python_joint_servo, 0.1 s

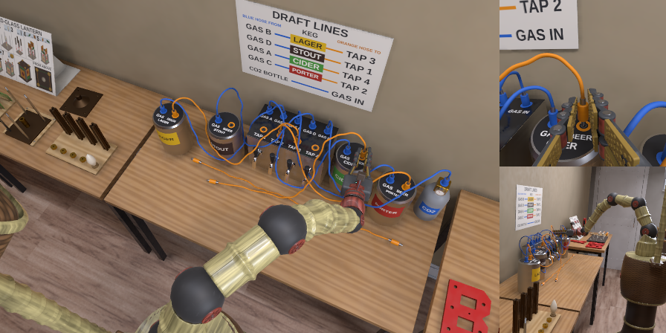R joints 29 30 44 70 136 55 23, 840 -274 1038, 99 10 -13, 11 -99 2, 17. Torso joints 249. Base. Camera -8 -294 2242, 46 26 -85, 41 -91 -6
arm.servo_j([0.514, 0.527, 0.772, 1.230, 2.369, 0.966, 0.393])
arm.gripper.move(0.017)
torso.move(0.249)
base.move(0.000, 0.000, 0.000)

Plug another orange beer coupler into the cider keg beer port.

arm.servo_j([0.503, 0.549, 0.759, 1.206, 2.376, 0.948, 0.400])
arm.gripper.move(0.000)
